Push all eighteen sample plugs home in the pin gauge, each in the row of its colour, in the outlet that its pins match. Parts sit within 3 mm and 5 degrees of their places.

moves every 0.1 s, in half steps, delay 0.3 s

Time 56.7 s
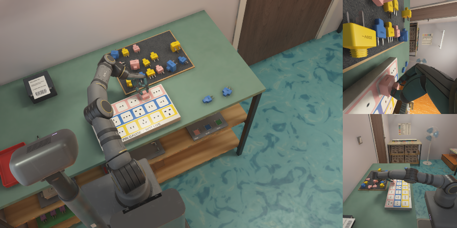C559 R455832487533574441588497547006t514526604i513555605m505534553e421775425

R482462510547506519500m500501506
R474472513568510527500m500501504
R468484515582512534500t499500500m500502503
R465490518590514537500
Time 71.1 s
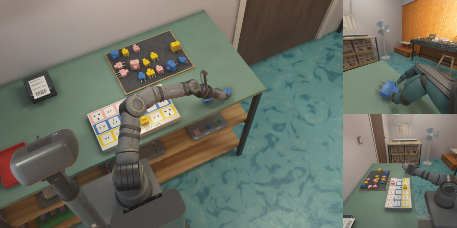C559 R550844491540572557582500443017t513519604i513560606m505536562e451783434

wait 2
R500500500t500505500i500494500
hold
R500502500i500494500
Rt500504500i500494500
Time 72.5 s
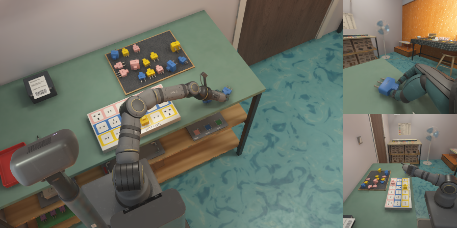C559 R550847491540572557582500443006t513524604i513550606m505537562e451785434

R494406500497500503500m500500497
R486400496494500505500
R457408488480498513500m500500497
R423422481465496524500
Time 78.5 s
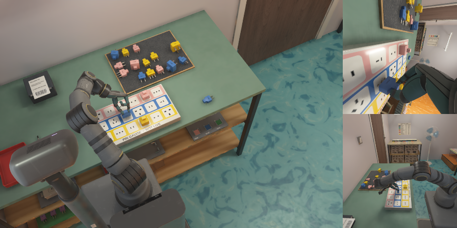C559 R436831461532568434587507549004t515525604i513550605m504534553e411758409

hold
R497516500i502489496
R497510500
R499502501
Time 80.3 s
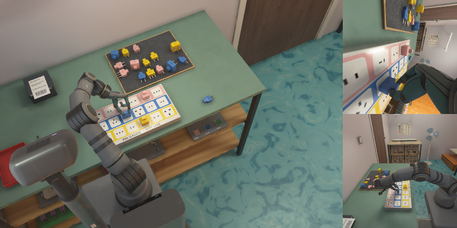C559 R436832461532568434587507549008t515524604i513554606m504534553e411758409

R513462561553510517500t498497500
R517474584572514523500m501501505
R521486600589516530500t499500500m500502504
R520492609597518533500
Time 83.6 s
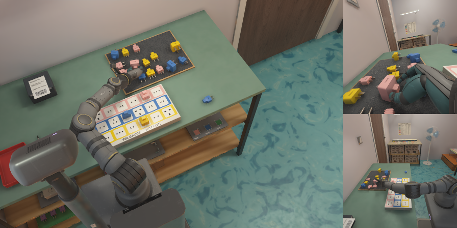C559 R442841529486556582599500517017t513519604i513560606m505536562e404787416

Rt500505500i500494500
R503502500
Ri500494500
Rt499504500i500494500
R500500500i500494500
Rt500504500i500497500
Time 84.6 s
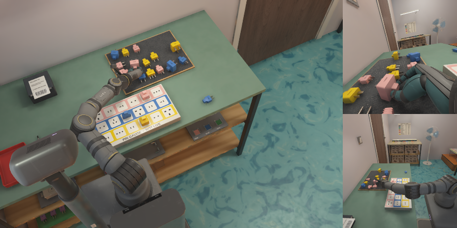C559 R442841529486556582599500517007t513524605i513552606m505536562e404787416

R500450500t504532484i507468482m500500497
R499428496497500500500
R491416481487498495500t504532485m500500497
R477416459474496492500
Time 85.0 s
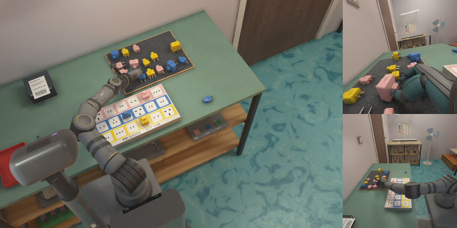C559 R442839529486556582599500517005t513526604i513550605m505537559e404785415

R455428427451492485500
R436440399432490478500m500500498
R422450379418488475500
R414456370412486472500
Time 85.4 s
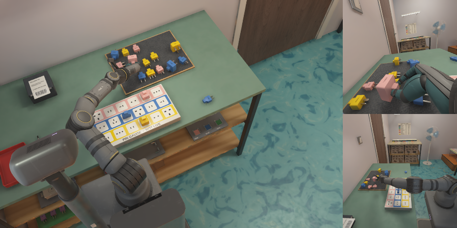C559 R441829527487560579598499518005t513526604i513550606m505537556e405774413

R413462365409486471500m500501498
R412468367408486470500
R412474367407486471500
R410482365405486470500
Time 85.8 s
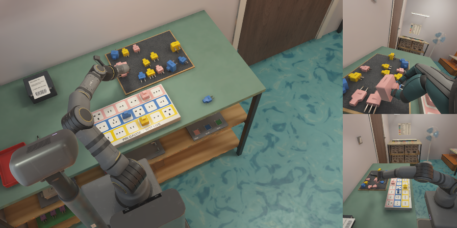C559 R430821509492587549597495524005t513526604i513550606m506537554e409755404

R410492363405486470500
R412502364405486470500
R422518382418488475500
R439532406433492480500
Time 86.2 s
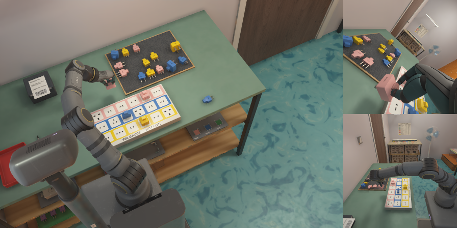C559 R415816483508600495593494536005t513526604i513550606m506538553e409752401

R462540440458496487500
R480538469478498493500
R493526490
hold
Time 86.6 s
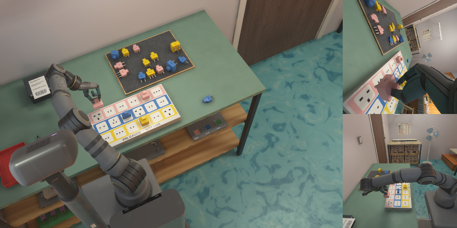C559 R403819464523587455590499544005t513526604i513550606m506538553e405760403

hold
hold
hold
Rm499496501
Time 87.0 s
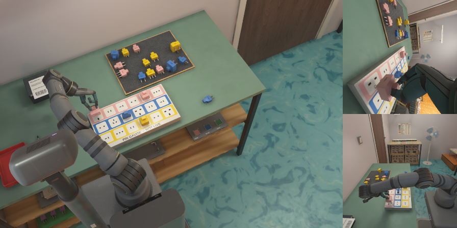C559 R401823461525583450590500545005t513526604i513550606m506538553e404762404

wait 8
R503502500
R503506500500500497500
R503510500502500496500
R501512501
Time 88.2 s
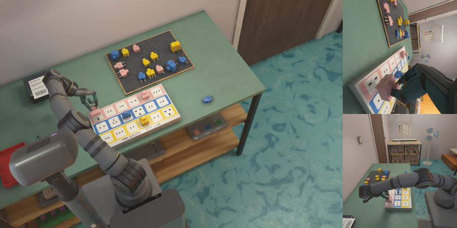C559 R401823461525583450590500544003t513526604i513550606m505534554e404762404

R501512501503500497500
R501512501
R503512500
R503510500
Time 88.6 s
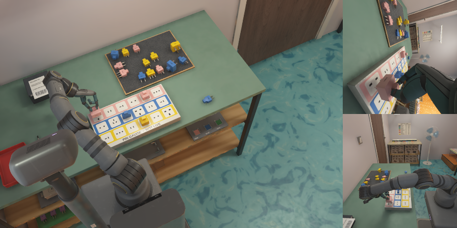C559 R402824461526583451590498544003t513526604i513550606m505534554e403763404

R503510500
R501510501
R501512501
R500512500
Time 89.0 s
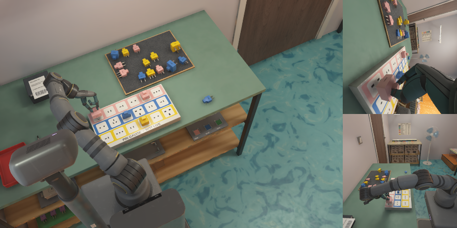C559 R402826461527583451590497544003t513526604i513550606m505534554e403763404

R500510500
R501510499
hold
hold
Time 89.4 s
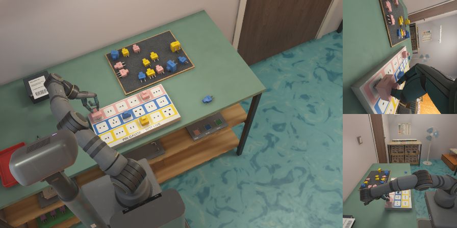C559 R402828461527583451590497544003t513526604i513550606m505534554e402764405

R501502501
hold
R501502501
hold
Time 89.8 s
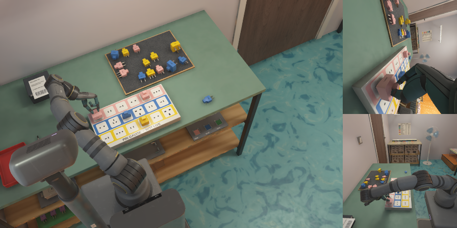C559 R402829461527583451590497544003t513526604i513550606m505534554e402765405

R500506500
R499512501
R497518500
R497522500
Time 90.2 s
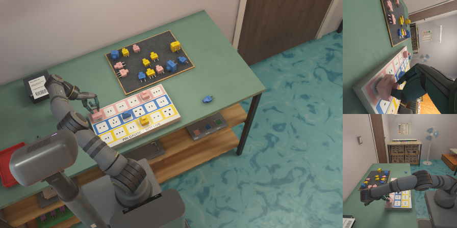C559 R402829461527583451590497544003t513526604i513550606m505534554e402765405

R499526499
R499528499
R497528500
R497524500
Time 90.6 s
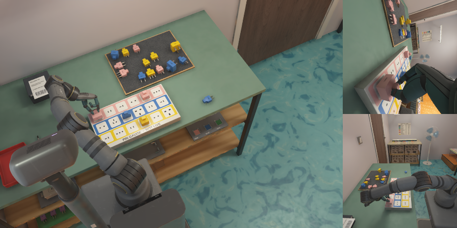C559 R402831461527583452590497544003t512527604i513550606m505534554e402766405

R499518499
R500512500
R500506500i504479491
R500500500
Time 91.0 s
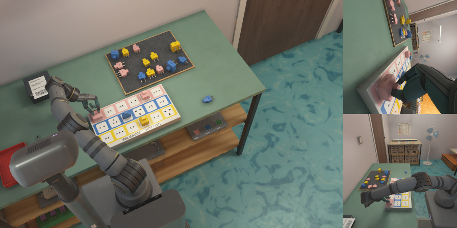C559 R402832461527583452590496544003t512527604i513551606m505534554e401767406

R501496501
R503494500
hold
hold
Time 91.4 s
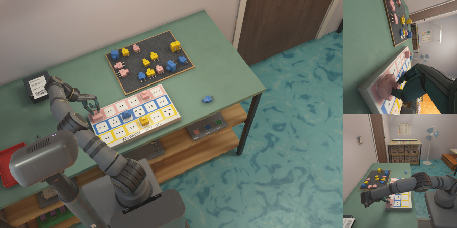C559 R401832461527583451590497544002t512528604i513552606m505534554e402767405

Ri504478491
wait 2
R504496502t502516495i502488497
R504498502t500499500i500499500
Ri500501500
R504496502t500499499i500501499
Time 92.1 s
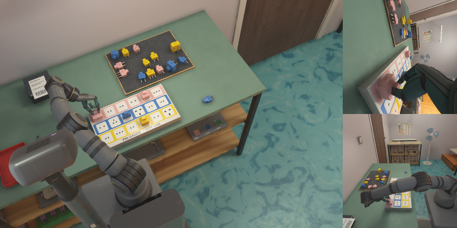C559 R401832461527583451589497545002t513528604i513553606m505534554e402766405

R503486500t500499499i500502499
R507476502500502500500t500499500i500503500
R525464504504510499500t500493500i500507500m500501503
R552458510511520498500t500493500i500505500m500502506
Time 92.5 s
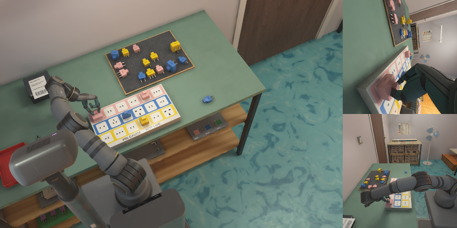C559 R402832461527583451590497544007t513525604i513554606m505534554e402766405

R594464515522538494500t500495500m501501506
R634474519532554490500t500499500m501501505
R663486522539566486500i500499500m500501503
R679490524545570484500m500501502
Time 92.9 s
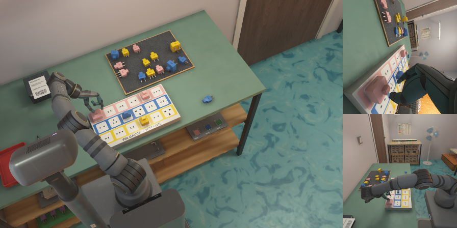C559 R406826462524585453592495539016t513519604i513560606m505535558e403763405

R683494523550572481500
R683494523553570479500m500501501
R683496523555568474500
R681496524558566472500
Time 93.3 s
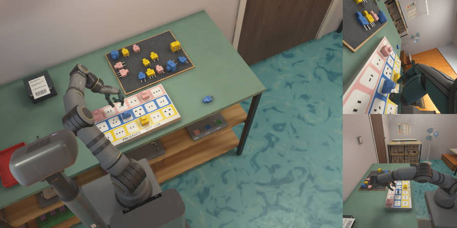C559 R434824466515593467598483497016t513519604i513560606m505536562e410757407

R680500523558564469500
R679500524561562466500
R679502524563558465500
R677504526564554461500
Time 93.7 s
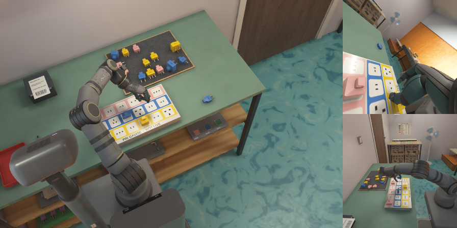C559 R464824471521597491586477454017t513519604i513560606m505537562e415758413

R676508524566550459500
R670512524564546458500
R651520520557538462500
R622530519548530467500
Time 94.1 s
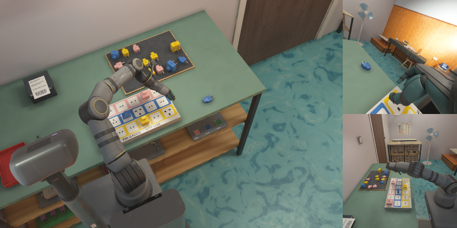C559 R493824475541590514562484423017t513519604i513560606m505537562e422764421

R580534514532518479500
R543532509518510487500
R517522504509502495500
R504512502503500497500
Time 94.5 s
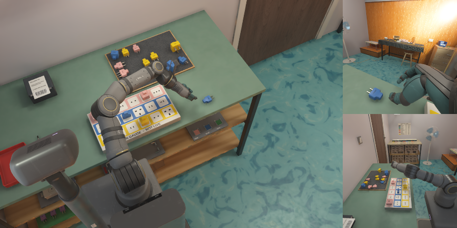C559 R515828479561575528544498410017t513519604i513560606m505537562e429774428

hold
hold
hold
hold
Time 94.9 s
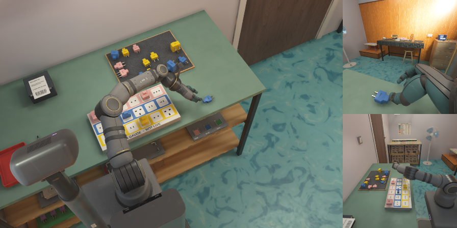C559 R517830479563572529542500409017t513519604i513560606m505537562e429776429

hold
R507510505500498500500
R515522508
R528538513500496500500
R535548514500494500500
R536554513500492500500
R531554513
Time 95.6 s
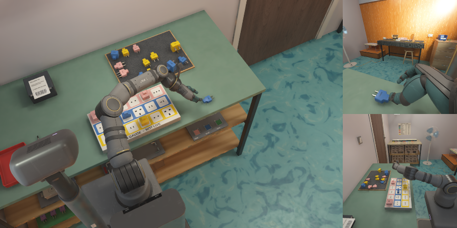C559 R518832480563572530543500410017t513519604i513560606m505537562e430777429

R519550509
R513544505
R504534502
R501526499
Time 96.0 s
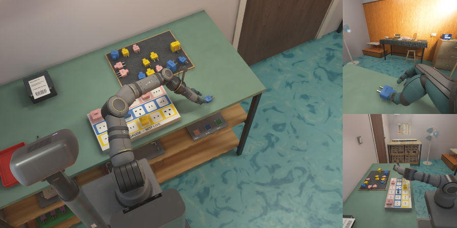C559 R524841482562572532546500411017t513519604i513560606m505537562e435784432

hold
hold
hold
hold
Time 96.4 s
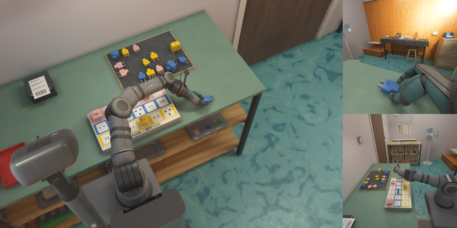C559 R525846483562572532546500411017t513519604i513560606m505537562e436787433

R499500501t500502501i500496500
Rt500504501i500494500
R499502501t500504500i500493499
Rt499506500i500493500
Rt499506500i500494500
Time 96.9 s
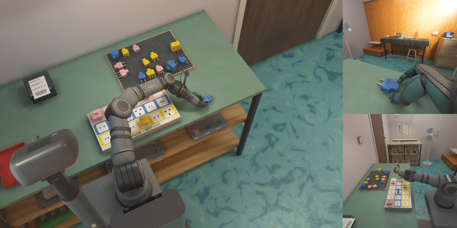C559 R525847483562572532546500411015t513520605i513558606m505537562e436787433

Ri500495500
Rt500507498i501493498
R501500501t501519493i503481492m500500498
R501490501t503530486i506471484m500500497
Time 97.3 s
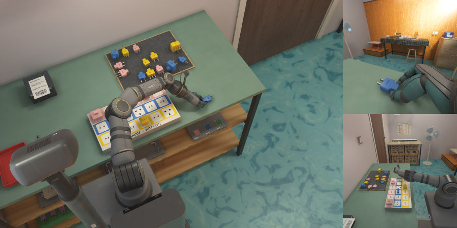C559 R525847483562572532546500411008t513524605i513552606m505537562e436787433

R503474500t503532484i506470482
R501446499500498500500t502525489i505476488m500500497
R499424499t501517494i503483493
R496406498497498500500t500514495i502486494m500500497
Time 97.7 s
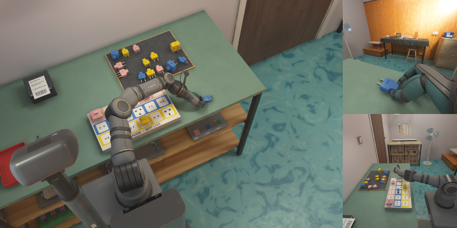C559 R525847483562572532546500411005t514526605i513550605m505537560e436786433

R490400498491496502500t501515495
R473410497480486508500m500500497
R452424495463472512500
R425442492442456520500
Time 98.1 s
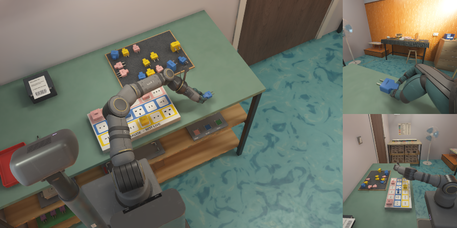C559 R525837483561572533547500412006t513525604i513550605m505537558e435781432

R407456490428446525500t501518494i503482493m500500498
R393466489419440527500t502521492i504479491
R390472489418438529500t503524491i505477489m500501498
R389472490415436528500t503527489i505474487
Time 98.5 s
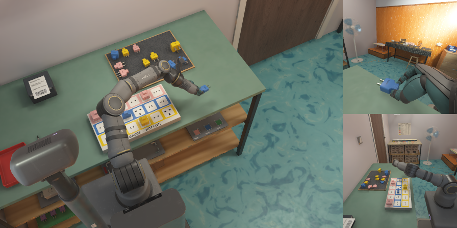C559 R518824482553580527558489419006t513525604i513550605m505537555e431771428

R389474490415436528500t503530486i506472484
R389476490414436527500t503531485i506470483
R387478492414438527500t503528487i506473485
R386484493414438527500t504529486i506471484
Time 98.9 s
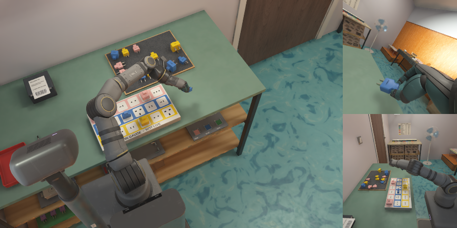C559 R500819479534594502584471454006t514526604i513550605m505538553e425762421

R387488492415438526500t503530486i506470483
R390500492420440524500
R400512491425444522500
R423534492443458517500t503527487i505473485
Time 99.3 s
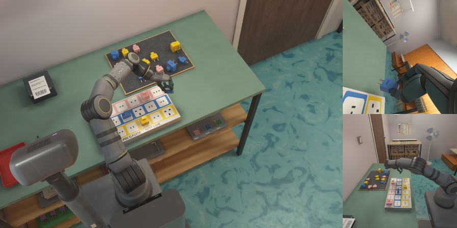C559 R482816477526591467596473501005t514526604i513550605m505538553e423757417

R446552495460472512500t503521492i504479490
R473556497478486506500t501513496i502486495m500500499
R489546499490494504500
R497528500
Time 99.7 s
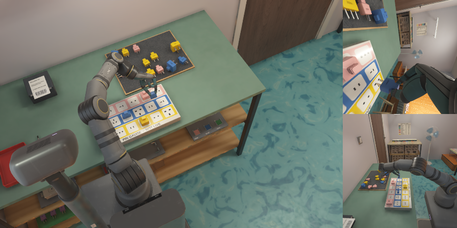C559 R465816474530575441592493538005t513526604i514550605m505538553e421757416

R500514500
hold
hold
hold
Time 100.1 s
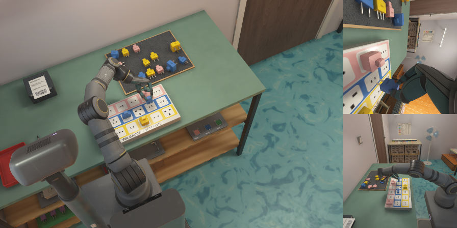C559 R462824474532569436589500545007t514525604i513550605m505538552e420761418

Rm499496502
hold
hold
hold
hold
